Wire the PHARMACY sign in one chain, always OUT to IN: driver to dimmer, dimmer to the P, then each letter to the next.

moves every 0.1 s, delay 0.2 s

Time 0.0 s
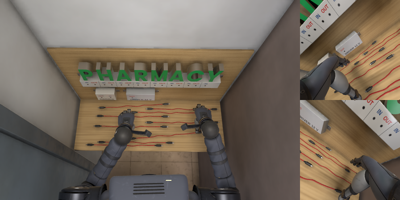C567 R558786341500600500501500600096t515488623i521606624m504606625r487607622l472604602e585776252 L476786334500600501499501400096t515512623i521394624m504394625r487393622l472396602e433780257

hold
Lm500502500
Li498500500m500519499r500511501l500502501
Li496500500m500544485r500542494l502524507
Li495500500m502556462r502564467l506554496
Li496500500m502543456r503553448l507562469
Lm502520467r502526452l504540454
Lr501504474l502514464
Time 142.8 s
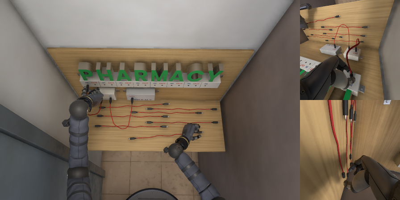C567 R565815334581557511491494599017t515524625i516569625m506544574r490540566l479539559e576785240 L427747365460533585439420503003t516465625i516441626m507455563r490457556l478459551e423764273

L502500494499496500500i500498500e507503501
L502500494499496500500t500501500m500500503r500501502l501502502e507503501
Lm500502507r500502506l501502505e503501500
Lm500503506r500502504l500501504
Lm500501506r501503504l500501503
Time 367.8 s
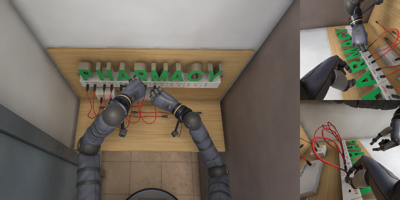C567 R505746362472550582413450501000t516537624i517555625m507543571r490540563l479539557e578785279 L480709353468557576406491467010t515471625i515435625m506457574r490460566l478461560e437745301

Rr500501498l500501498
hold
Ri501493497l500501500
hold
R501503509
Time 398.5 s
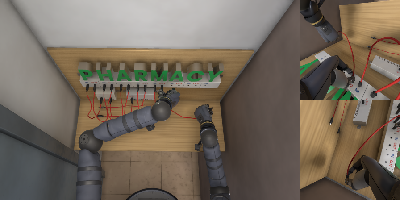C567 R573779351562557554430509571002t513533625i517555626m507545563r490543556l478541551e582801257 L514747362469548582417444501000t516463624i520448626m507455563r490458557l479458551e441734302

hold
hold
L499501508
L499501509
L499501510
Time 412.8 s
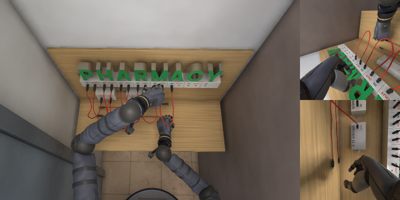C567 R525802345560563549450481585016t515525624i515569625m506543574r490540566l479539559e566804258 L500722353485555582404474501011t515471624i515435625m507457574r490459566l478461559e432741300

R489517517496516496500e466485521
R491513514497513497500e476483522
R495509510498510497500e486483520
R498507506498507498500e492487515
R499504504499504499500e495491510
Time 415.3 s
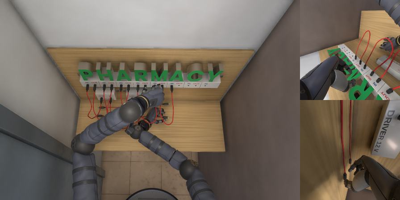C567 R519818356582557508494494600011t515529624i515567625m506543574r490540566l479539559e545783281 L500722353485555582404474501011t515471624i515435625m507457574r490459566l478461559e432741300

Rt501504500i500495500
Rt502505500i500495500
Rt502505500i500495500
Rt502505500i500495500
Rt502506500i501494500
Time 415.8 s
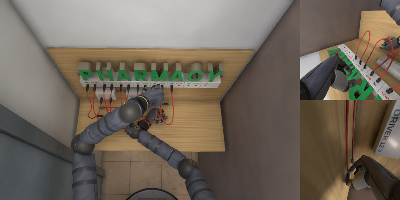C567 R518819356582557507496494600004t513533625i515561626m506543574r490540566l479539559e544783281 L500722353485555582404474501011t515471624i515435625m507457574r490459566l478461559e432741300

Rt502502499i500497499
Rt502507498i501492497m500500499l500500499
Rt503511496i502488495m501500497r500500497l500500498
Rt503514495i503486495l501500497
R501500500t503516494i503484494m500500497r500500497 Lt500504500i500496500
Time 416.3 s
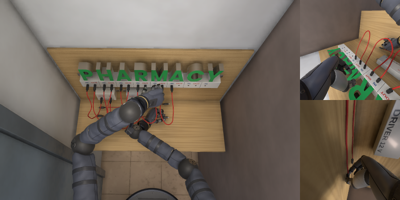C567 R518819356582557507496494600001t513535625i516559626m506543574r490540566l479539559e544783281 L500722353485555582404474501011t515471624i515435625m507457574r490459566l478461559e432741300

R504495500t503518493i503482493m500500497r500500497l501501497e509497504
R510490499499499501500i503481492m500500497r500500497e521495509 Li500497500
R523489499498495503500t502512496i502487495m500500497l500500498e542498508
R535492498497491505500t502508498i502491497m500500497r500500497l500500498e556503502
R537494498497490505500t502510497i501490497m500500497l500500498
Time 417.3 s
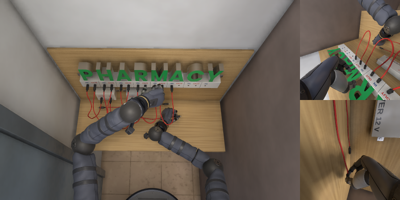C567 R537814356574564518479498598000t514536625i516558626m507544564r491541557l479540552e576783281 L500722353485555582404474501016t515475624i515431625m507457574r490459566l478461559e432741300

hold
Rr500501499
hold
Re495510493
Re488520485
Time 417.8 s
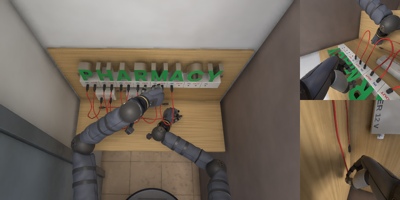C567 R538814356574565518478499597001t514536625i516558626m507545563r490542556l478541551e576783281 L500722353485555582404474501016t515475624i515431625m507457574r490459566l478461559e432741300

Rt502510497i502490497l500501500e484524480
Rt501509497i501491497e481523479
Re479522479
Re477520479
Re475517479
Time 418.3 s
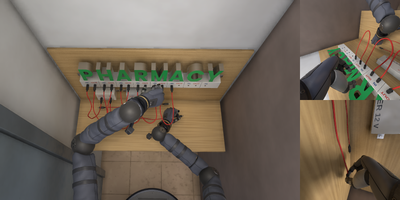C567 R538814356574565518478499597001t514536625i516558626m507545563r490543556l478542551e567795271 L500722353485555582404474501016t515475624i515431625m507457574r490459566l478461559e432741300

Re473515479
Re477511483
hold
hold
hold
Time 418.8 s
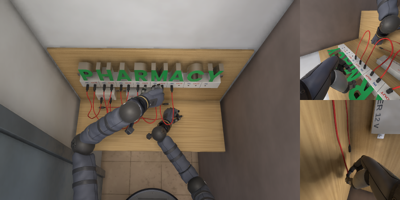C567 R538814356574565518478499597001t514536624i516558626m507545563r490543556l478542551e556801262 L500722353485555582404474501016t515475624i515431625m507457574r490459566l478461559e432741300

R507499501500498501500
R513498501500496503500e520502498
R521498500499494503500e533500499
R526497499498492504500e540499498 L501500499
R527497498498492504500e537499495 L503505495500498499500
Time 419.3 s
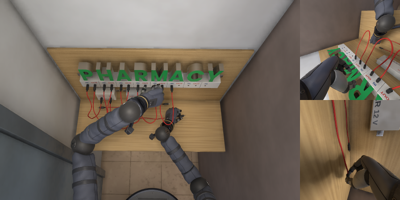C567 R543814356571567522472498596001t514536624i516558626m507545563r490543556l478542551e564802262 L500722353485555582403474501016t515475624i515431625m507457574r490459566l478461559e432741300

R525498498498493503500 L505509490501497498500
R518498499499495503500 L504509490501498498500
R512498499499497502500 L502506493500498499500
R505499500 L501503497
R502499500
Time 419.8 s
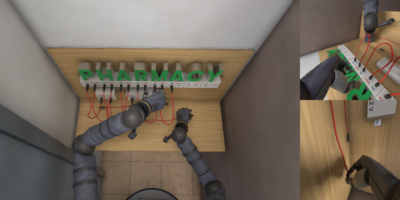C567 R554813356564572527462499592001t514536624i516558626m507545563r490543556l478542551e578801259 L502726350484555582403476497016t515475624i515431625m507457574r490459566l478461559e432744300

R500499500500500500500
hold
R500500500
Re489506494
Re476511489
Re469512487
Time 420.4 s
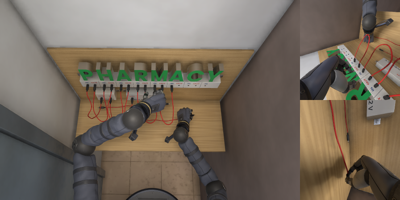C567 R555813356564572527461499592001t514536624i516558626m507545563r490543556l478542551e576802258 L502726349483555582403476497016t515475624i515431625m507457574r490459566l478461559e432745300

Re468510488
Re471507489
hold
hold
hold
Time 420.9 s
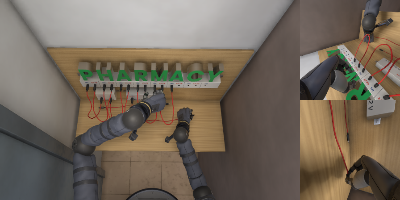C567 R555813356564572527461499592001t514536624i516558626m507545563r490543556l478542551e562806253 L502726349484555582403476497016t515475624i515431625m507457574r490459566l478461559e432744300

R503500499500499500500 L503505495501499499500
R506499499499498500500e512500501 L505510489501497498500
R509499499499498501500e518499502 L508515483501495497500
R510499500499497502500e518498501 L511520479502494496500
R507499500e511498500 L514527472503492495500
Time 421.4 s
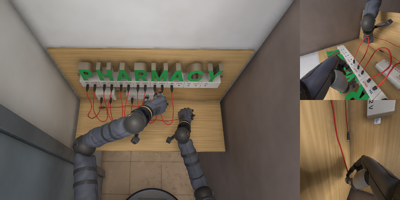C567 R557813355563572528459500591001t514536624i516558626m507545563r490543556l478542551e567806253 L504730345482555582403479492016t515475624i515431625m507457574r490459566l478461559e432748299

Re504499500 L516533466503490494500
L517535464503489493500e506517497
L517536464503489493500e507510498
L516537465503489493500e513513497
L515538465503488493500
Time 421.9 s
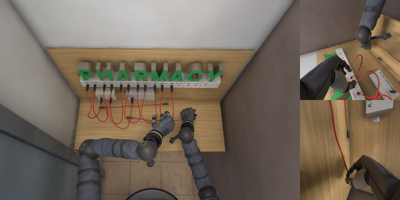C567 R559812355562573529458500591001t514536624i516558626m507545563r490543556l478542551e570806253 L512747328473553581404491474016t515475624i515431625m507457574r490459566l478461559e436758297

L514539466503488494500
L513540468503487494500
L510538472503487494500
L507536475503488495500e522530483
L504538479503487495500e519550466
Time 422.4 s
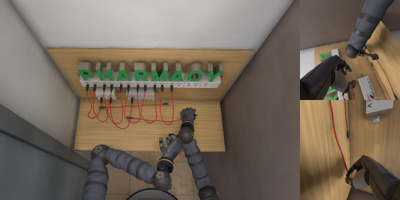C567 R559812355562573529458500591001t514536624i516558626m507545563r490543556l478542551e570806253 L519769310462552576412504453016t515475624i515431625m507457574r490459566l478461559e449771293

L499543481503485495500e514560453
R500500499 L491545489503483496500e503552452
L483541502503482497500e493541455
L476536516502482498500e489534458
L472531527500482499500e490527461
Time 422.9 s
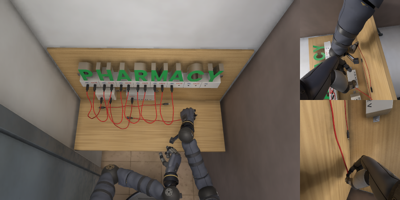C567 R559812355562573529458500591001t514536624i516558626m507545563r490543556l478542551e570806253 L515791303445552566430514430016t515475624i515431625m507457574r490459566l478461559e453796271

L470526534499482500500e492517473
L469522538499483500500
L469518541499484499500
L469515543498485499500
L470513544497485499500
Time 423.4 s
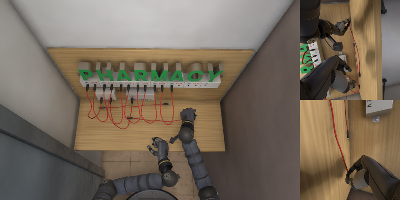C567 R559812355562573529458500591001t514536624i516558626m507545563r490543556l478542551e570806253 L499805320428554544456514411016t515475624i515431625m507457574r490459566l478461559e449804260

L470511544498486499500
L471510544498486499500
L471510544497486499500e502485522
L473509542497488499500e501482525
L475507538498489500500e503483521
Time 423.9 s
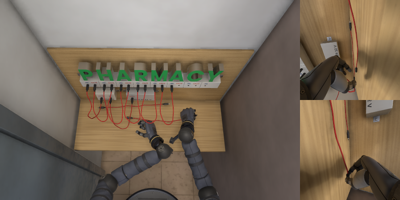C567 R559812355562573529458500591001t514536624i516558626m507545563r490543556l478542551e570806253 L482812343420556519483509402016t515475624i515431625m507457574r490459566l478461559e450799268

L480505530499491500500
L487503521499494499500
L492501513500497499500
hold
L500500501500500500500
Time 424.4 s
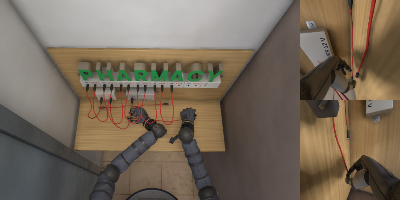C567 R559812355562573529458500591001t514536624i516558626m507545563r490543556l478542551e570806253 L472815357418557505498506400016t515475624i515431625m507457574r490459566l478461559e452792276

hold
hold
L500493497500503500500
L500488494500506500500
L501497494500507500500
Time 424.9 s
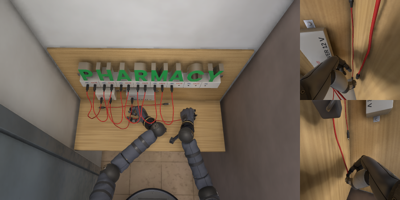C567 R559813355562573529458500591001t514536624i516558626m507545563r490543556l478542551e570806253 L472814357418557506497506400016t515475624i515431625m507457574r490459566l478461559e452792276

L502508495500506500500
L502509497l501500500
hold
hold
hold
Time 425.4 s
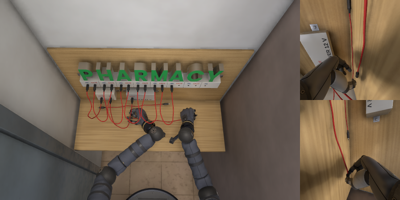C567 R559812355562573529458500591001t514536624i516558626m507545563r490543556l478542551e570806253 L473815355419557513488506401016t515475624i515431625m507457574r490459566l479461559e448794274

hold
hold
L500506500t500495500i500505500
L500512501
L500512500i500505500
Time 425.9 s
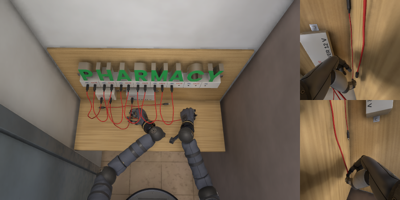C567 R559812355562573529458500591001t514536624i516558626m507545563r490543556l478542551e570806253 L472816355419557513489506401015t515475624i515432625m507457574r490459566l479461559e448794273

L500509500t500496500i500505500
Lt500496500i500505500
Li501505500
L499501500t501495500i501505500
Lt501495500i501505500
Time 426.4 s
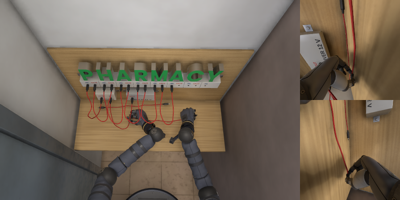C567 R559812355562573529458500591001t514536624i516558626m507545563r490543556l478542551e570806253 L473819355419557513489506401005t514469624i516440626m507457574r490459566l479461559e449795273

Lt501495500i500506500
Lt501498499i500503499
Lt502493498i501508497m500500498r500500498l500500499
Lt502488496i502512495m500500497r500500497l500500497
Lt503487496i503514495
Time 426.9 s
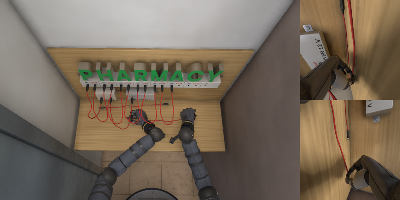C567 R559812355562573529458500591001t514536624i516558626m507545563r490543556l478542551e570806253 L473820355419557513488506401002t514466624i516443626m507457574r490459566l479461559e449795273

Lt502486496m500500497r499500497
L501499500t503485495i503516494m500500497r499500497l501499497
R501498500501499500500e506499500 L504493497t503482494i503519492m500500497
R503496499e512498500 L508486495500502500500m500500497r500500497
R505494498502499500500e516498500 L518480494499507502500t502487496i501514495m500500497r500499497l500500498
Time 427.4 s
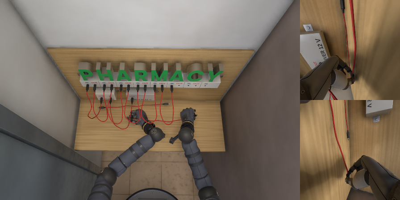C567 R559812355562573529457500590001t514536624i516558626m507545563r490543556l478542551e571806253 L473818355419557513489506401000t514465624i518444626m507457569r490459561l479460555e449795273

R506493497503498500500t500509497e516498498 L528480494498512504500t502492498i498509497m500500497l500500498
R507491496503497500500e515499496 L533484494498515504500t503492498m500500497r500499497l500500498
R508491496503497500500 L533487495497516504500i500509497m500500497l500499498
R508491496503497500500 L529488494497515504500m500499498r500499498
R507491496503497499500 L523489493498513504500
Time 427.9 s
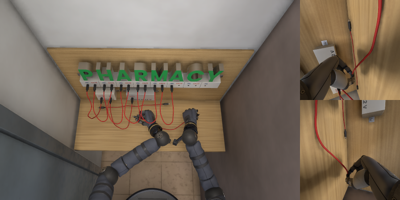C567 R562808354560571536454495588001t512536624i516558626m507545563r490543556l478542551e578805252 L487809352420553528467501406001t514466625i516444626m507457565r490458557l479460552e451794274

R505492497502498500500 L516492494498509503500
R503495499501499500500 L511495496498506502500
R502498500 L506497498
L502499500500501500500
Rt503510497
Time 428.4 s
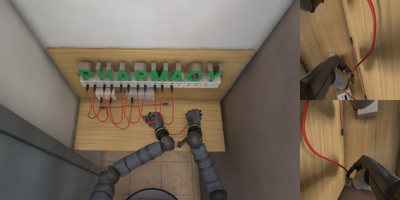C567 R565805353560570540451493587001t512536624i516558626m507545563r490543556l478542551e582805250 L496805350423550539453496412001t514466625i516444626m507456564r490458557l478459551e453794274

L499500500
hold
hold
hold
L499500500
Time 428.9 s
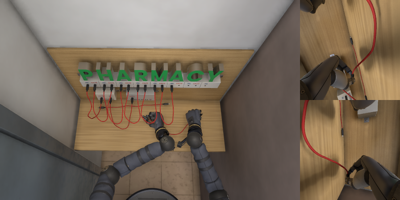C567 R565805353560570540451493587001t513536624i516558626m507545563r490543556l478542551e582805250 L496805350423550539453496412001t514466625i516444626m507456564r490458557l478459551e452794274

hold
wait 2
Re494503497
Re481507494
Re472509492
Re469509493
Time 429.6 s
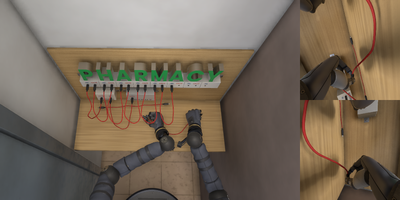C567 R565805353559570540451493587001t513536624i516558626m507545563r490543556l478542551e578806249 L496805350423550539453496412001t514466625i516444626m507456564r490458557l478459551e452794274

Re471507494
hold
hold
hold
hold
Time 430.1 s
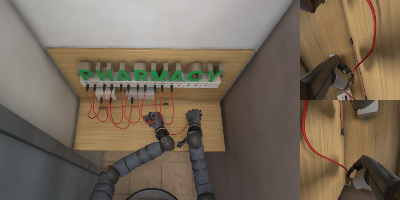C567 R565805353559570540451493587001t513536624i516558626m507545563r490543556l478542551e568809247 L495805350423550539453496412001t514466625i516444626m507456564r490458557l478459551e452794274

hold
R500497499501499500500 L504498497499503500500t501491497m500499499r500499499l500499500
R502494498502498500500e510500498 L509495495499506501500e498497503
R505492497503497500500e517499497 L514491493498508503500
R507491497503497500500e521498497 L518488491497510504500
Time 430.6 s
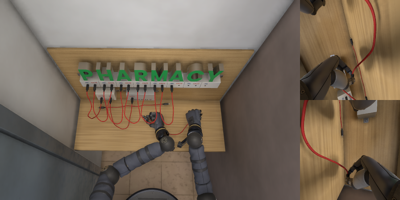C567 R565803353559569542450491586001t513536624i516558626m507545563r490543556l478542551e569809247 L497804349424550542449495414002t514466624i516444626m507455563r490457556l478458551e452793275

R509488496504497500500e526496497 L524486488496513504500
R510486496504496500500 L527483486496516504500
R510486496504496500500 L525483486496515504500
R508488497503497500500 L521486488497512504500
R505491499502498500500 L515490492497509503500
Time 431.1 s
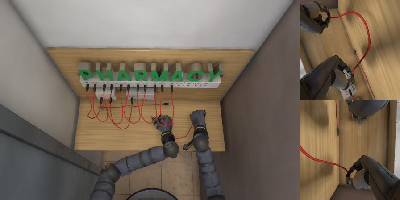C567 R570797351556566550444486582001t513536624i516558626m507545563r490543556l478542551e581807244 L510796344433548557430485430002t514466624i516444626m507455563r490457556l478458551e454791277

R504494500502499499500 L509493495498506502500
R502497500 L504496497499503501500
R501499499500500500500
hold
R500500500
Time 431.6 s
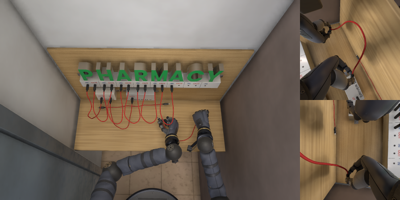C567 R571794351555564553442484580001t513536624i516558626m507545563r490543556l478542551e583807244 L515793341437547562424481437002t514466624i516444626m507455563r490457556l478458551e456790278

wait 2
Re488504499 L500500500
Re475507498
Re470508497
Re475506498
hold
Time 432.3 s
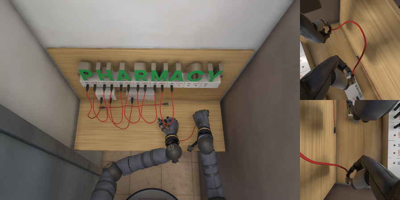C567 R571794351555564553442484580001t513536624i516558626m507545563r490543556l478542551e575809243 L515793341437547562424481437002t514466624i516444626m507455563r490457556l478458551e456790278

hold
Rt503510497i501492497
hold
hold
R501497500501499500500 L504497497499503500500e499496504
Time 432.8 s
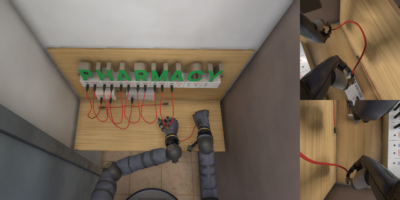C567 R572794351555564553442484580001t513536624i516558626m507545563r490543556l478542551e572810243 L515793341437547562424481437002t514466624i516444626m507455563r490457556l478458551e456790278

R503495500e512498500 L509494495499505501500e499491508
R505492499502498500500e518496500 L513490492498508503500e500487512
R506490499503497500500e519496499 L517487490497510504500e501483515
R506489499503497500500e516497499 L519485489497511504500e502480516
R505489500503497500500 L518485489497511503500e502479516
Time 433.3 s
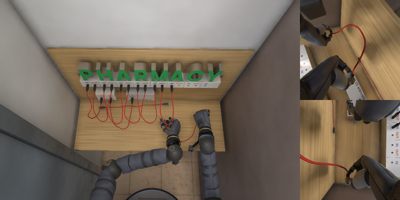C567 R573792351554563556440482578001t514536624i516558625m507545563r490543556l478542551e578808243 L520790339442547566420477445002t514466624i516444626m507455563r490457556l478458551e456784283

R504492500502498500500 L514489492497509502500e501483513
R502495500501499500500 L509493495498506502500e501488508
R501497500501499500500 L504496497499503501500e501493504
hold
hold
